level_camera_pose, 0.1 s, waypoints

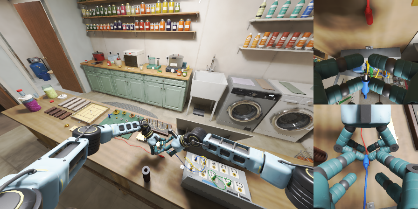R 66 565 356, -51 81 30, 51 0 86, 27, tips 19 -22 131, 19 22 131, -19 23 131, -19 -23 131. L 40 644 371, 61 70 -37, 51 0 86, 4, tips 19 10 109, 19 -10 109, -19 -11 109, -19 11 109. Base. Camera 729, 0 59 81, 100 0 0
R516641339449581530551500586027t500500500i500500500m500500500r500500500 L510661343561570463551500586004t500500500i500500500m500500500r500500500 B500500500

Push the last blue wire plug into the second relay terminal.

R517641339449581530551501586027 L510661343561570464551500586004m500509494r500491493
